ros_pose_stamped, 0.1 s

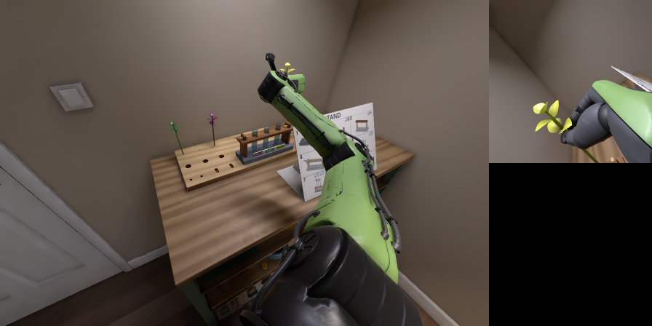R 464 -716 349, 70 -64 -30, -67 -74 3, 0, tips 16 38 125, 16 54 126, 6 44 68, -10 41 61. Base. Head -49 40. Camera 106 -64 553, 51 -57 -64, -75 -66 0
pose: {position: {x: 0.4638, y: -0.7162, z: 0.3494}, orientation: {x: 0.756, y: -0.282, z: 0.548, w: 0.221}}
gripper: {position: 0.0000}
thumb: {thumb_x: 0.0155, thumb_y: 0.0381, thumb_z: 0.1252}
index: {index_x: 0.0162, index_y: 0.0544, index_z: 0.1259}
middle: {middle_x: 0.0065, middle_y: 0.0438, middle_z: 0.0680}
ring: {ring_x: -0.0102, ring_y: 0.0415, ring_z: 0.0608}
base: {forward: 0.0000, left: 0.0000, turn_left: 0.000}
head: {pan: -0.849, tilt: 0.701}

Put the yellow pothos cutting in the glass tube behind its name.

pose: {position: {x: 0.4705, y: -0.7197, z: 0.3223}, orientation: {x: 0.765, y: -0.299, z: 0.533, w: 0.204}}
thumb: {thumb_x: 0.0166, thumb_y: 0.0444, thumb_z: 0.1235}
index: {index_x: 0.0171, index_y: 0.0487, index_z: 0.1240}
middle: {middle_x: 0.0065, middle_y: 0.0438, middle_z: 0.0683}
ring: {ring_x: -0.0102, ring_y: 0.0410, ring_z: 0.0611}
base: {forward: 0.0000, left: 0.0000, turn_left: -0.001}
